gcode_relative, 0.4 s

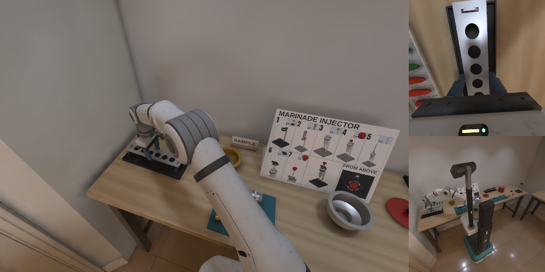R 485 550 63, 2 -1 -100, -99 10 -2, 56. Base. Head 16 43. Camera 4 173 693, 70 20 -68, 27 -96 0

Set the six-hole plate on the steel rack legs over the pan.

G91 G1 X-0.3 Y0.2 Z-9.0 A0.0 B0.0 C0.0 S45.9
